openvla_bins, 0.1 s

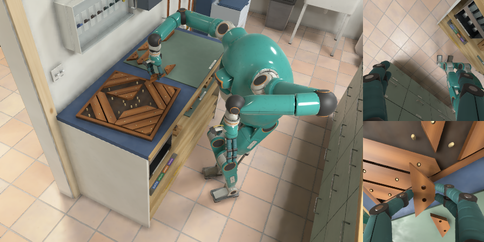R -154 -269 1842, -3 71 71, -68 -53 50, 38, tips 0 -27 145, 12 28 146, -12 28 146. L 179 103 1293, -6 69 72, -26 -71 66, 126, tips 0 75 145, 12 -74 147, -12 -74 147. Base. Camera 1209, 6 -70 -71

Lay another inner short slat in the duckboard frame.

119 141 114 127 133 133 47 128 128 128 128 128 128 128 128 128 128 128 128 128 128 128 255 128 128 128 128 128 128 128 128 128 128 128 128
